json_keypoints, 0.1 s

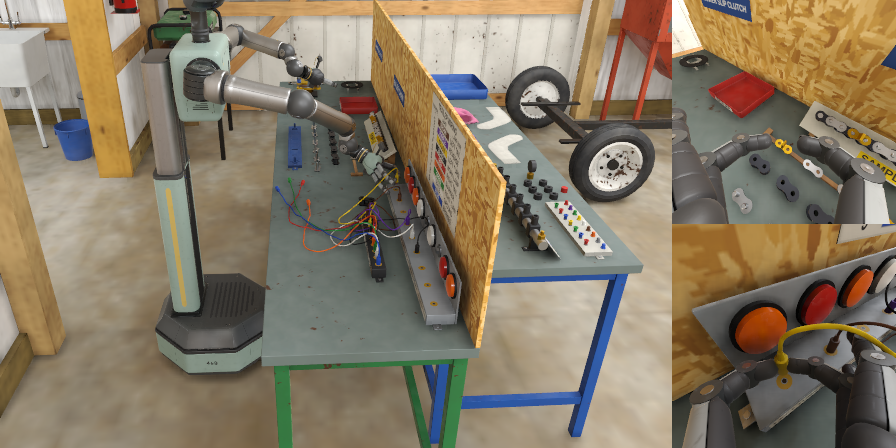R 772 -230 79, 77 -47 -42, -51 -86 3, 7, tips 0 -15 129, 23 77 146, 0 10 131, -23 77 145. L 562 517 227, 73 50 -47, 57 -82 1, 25, tips 0 23 129, 23 -102 129, 0 -20 131, -23 -103 129. Base. Camera 419 -2284 1057, 5 87 -49, 100 -6 0
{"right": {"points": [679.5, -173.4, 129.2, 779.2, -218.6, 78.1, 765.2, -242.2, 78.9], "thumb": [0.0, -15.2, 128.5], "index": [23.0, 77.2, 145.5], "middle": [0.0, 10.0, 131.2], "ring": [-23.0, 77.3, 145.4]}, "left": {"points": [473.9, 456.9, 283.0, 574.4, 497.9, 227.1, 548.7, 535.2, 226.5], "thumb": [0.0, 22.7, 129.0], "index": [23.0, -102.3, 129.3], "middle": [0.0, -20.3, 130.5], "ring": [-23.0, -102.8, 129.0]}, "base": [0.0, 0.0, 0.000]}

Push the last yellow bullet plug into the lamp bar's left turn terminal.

{"right": {"points": [680.1, -173.8, 111.3, 777.6, -222.0, 59.6, 767.4, -239.2, 60.2], "thumb": [0.0, -3.1, 121.4], "index": [23.0, 77.2, 145.7], "middle": [0.0, -9.9, 118.1]}, "left": {"points": [474.1, 456.8, 283.1, 574.7, 497.7, 227.1, 548.9, 535.1, 226.5], "thumb": [0.0, 23.0, 129.2], "index": [23.0, -101.8, 129.5], "middle": [0.0, -20.4, 130.5], "ring": [-23.0, -102.9, 128.7]}}
